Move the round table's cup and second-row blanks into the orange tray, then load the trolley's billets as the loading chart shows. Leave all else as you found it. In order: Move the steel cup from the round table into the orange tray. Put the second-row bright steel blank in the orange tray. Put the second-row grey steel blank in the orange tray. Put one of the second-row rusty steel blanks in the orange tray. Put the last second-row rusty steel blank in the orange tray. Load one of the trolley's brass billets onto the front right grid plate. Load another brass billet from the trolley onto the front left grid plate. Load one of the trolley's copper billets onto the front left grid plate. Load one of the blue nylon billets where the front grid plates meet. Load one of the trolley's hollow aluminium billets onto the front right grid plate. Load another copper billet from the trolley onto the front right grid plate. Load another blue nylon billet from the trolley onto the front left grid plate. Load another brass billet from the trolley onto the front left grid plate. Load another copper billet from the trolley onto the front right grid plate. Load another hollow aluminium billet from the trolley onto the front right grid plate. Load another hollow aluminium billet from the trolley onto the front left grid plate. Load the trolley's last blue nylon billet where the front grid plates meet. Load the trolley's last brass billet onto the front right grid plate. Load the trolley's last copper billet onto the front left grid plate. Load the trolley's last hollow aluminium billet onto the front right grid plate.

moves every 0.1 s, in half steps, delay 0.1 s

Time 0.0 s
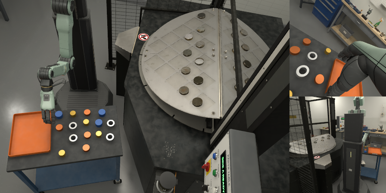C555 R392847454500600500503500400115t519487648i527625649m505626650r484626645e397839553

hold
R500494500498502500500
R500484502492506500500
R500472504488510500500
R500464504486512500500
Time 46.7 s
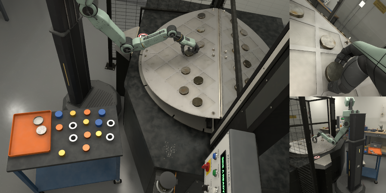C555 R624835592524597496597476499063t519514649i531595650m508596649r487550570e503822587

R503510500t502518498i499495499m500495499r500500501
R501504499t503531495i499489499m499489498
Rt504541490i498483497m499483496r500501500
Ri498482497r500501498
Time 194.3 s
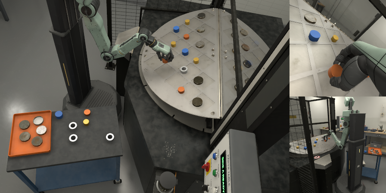C555 R578829568523597494595476482037t519528648i531583650m508584650r487552568e472838580

R569522542499484496500
R549550522499490496500
R527554507500496497500
R510542499
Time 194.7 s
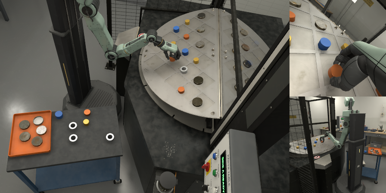C555 R590838575525597495596475491037t519528648i532583650m508584650r487552568e475837582

R500528497
R493518498
R487510501
R486504500
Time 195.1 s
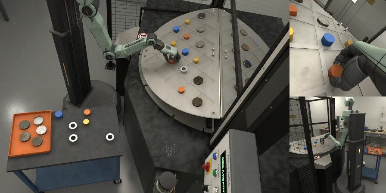C555 R589842575526597495596474490037t519528648i532583650m508584650r487552568e471839582

R492502500
Ri496478493
hold
hold
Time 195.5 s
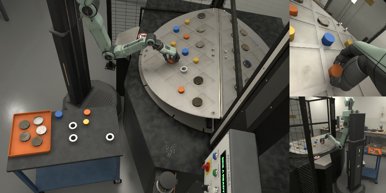C555 R589842575526596495596473490037t519528648i531584650m507584650r487552568e470839582

R499502499t502519495i499489497m500490497
R501502499t501500500i501500500m500499500
Rt500499500m500501500
Ri500501500
Ri500501500m500501500
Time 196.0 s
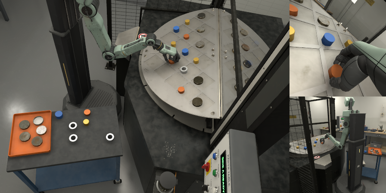C555 R589842574526597495596474490041t519526649i532585650m507586650r487552568e471839582

R499498499t500500499m500501500
R493482501t500496500i500505500m500505500r500500501
R486458500t500492500i499508499m500508499r500498505
R470434492500502500500t500490500i499511499m501511499r500499506
R454424478501506501500t500490501i499510500m501510500r500499506
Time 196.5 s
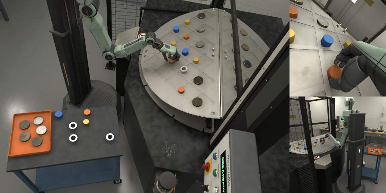C555 R585834574526596495596474490056t519519648i531594650m508595650r487550572e473838582

R440454447501512504500t500490500i500510500m500510500r500499506
R433492417503516506500i500506500m500506500r500498505
R431510403504518507500t500496500i500503500m500502500r500498504
R429514401503518506500
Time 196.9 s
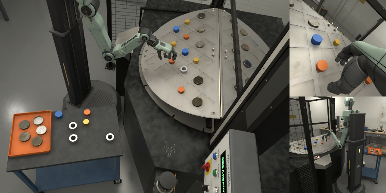C555 R573829561523597494595476481074t519510648i531603650m508604650r487549578e468839578

R428516403503520506500
R429516404503520506500r500500501
R431516403503520506500
R429516401503520506500
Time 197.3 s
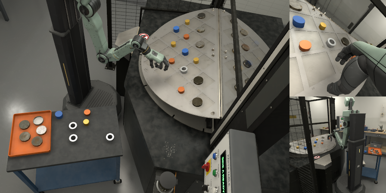C555 R557832540519598494592480467075t519509649i531603650m508603650r487548579e460841575

R429516401503518506500
R431518403503518506500
R431522403501520507500
R429524404501520507500
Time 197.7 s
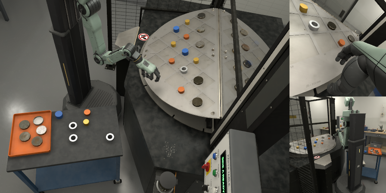C555 R540836515515599495586485452075t519509649i531603650m508603650r487548580e456841572

R431530406501520504500
R432536404501520504500
R434542408501518507500
R435546410501518507500
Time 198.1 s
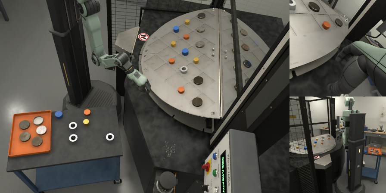C555 R526842497512599496580488441075t519509649i531603650m508603650r487548580e452841569

R436550411501518504500
R436550411501518504500
R435550410500518506500
R436548408500518506500
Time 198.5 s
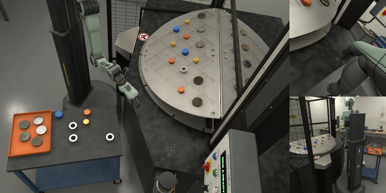C555 R512853478508600497572492431075t519509649i531603650m508603650r487548580e451841564

R436548408501518504500
R434544408501518504500
R434542408500518506500
R434540408500518506500
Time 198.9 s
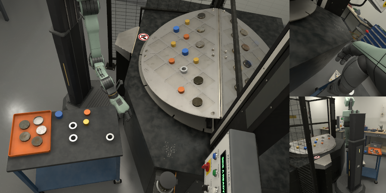C555 R497863458505600499562496422075t519509649i531603650m508603650r487548580e450838555

R435538410500518506500
R438536413501518504500
R452528430501514504500
R467520451499510504500
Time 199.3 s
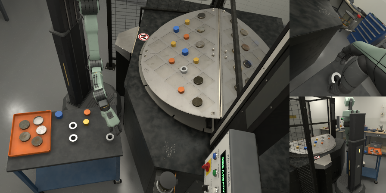C555 R483872439501600501552500415075t519509649i531603650m508603650r487548580e448834543

R482510476497506503500
hold
hold
R503500500
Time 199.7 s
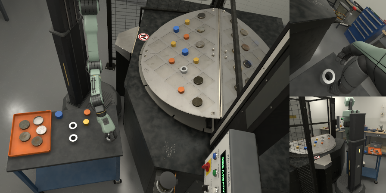C555 R480874434500600500549500413075t519509649i531603650m508603650r487548580e448833541

hold
hold
hold
R501500501
hold
